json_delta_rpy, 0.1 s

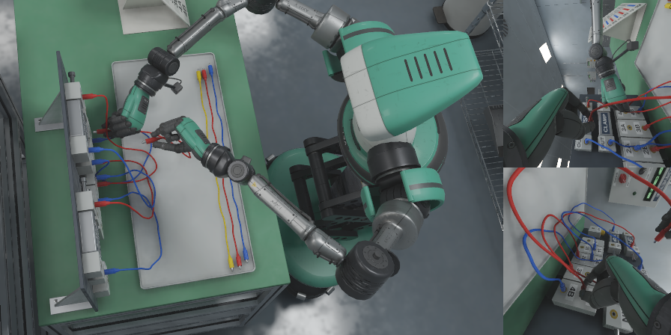R 751 -106 108, 85 5 -52, -1 100 8, 1, tips 14 35 125, 16 57 126, 6 44 66, -10 42 58, -22 41 53. L 641 -7 242, 85 -16 -50, -3 93 -35, 0, tips 14 -36 125, 16 -58 126, 7 -45 65, -10 -42 58, -22 -41 53. Base. Camera 720 570 1592, -19 -33 -93, -97 20 13

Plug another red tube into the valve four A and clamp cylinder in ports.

{"right": {"position": {"x": 2.9, "y": -0.2, "z": -0.1}, "grip": 0.00}}
